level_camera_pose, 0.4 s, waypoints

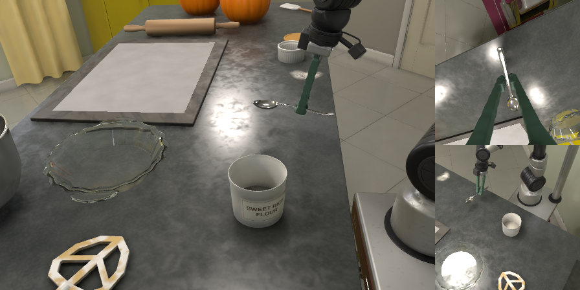R 165 446 785, -19 98 6, -35 -1 -94, 7. Camera 520, -4 57 82, 100 7 0
R541611446481598506465499406007

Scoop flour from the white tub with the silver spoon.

R538603432496600495453494412000
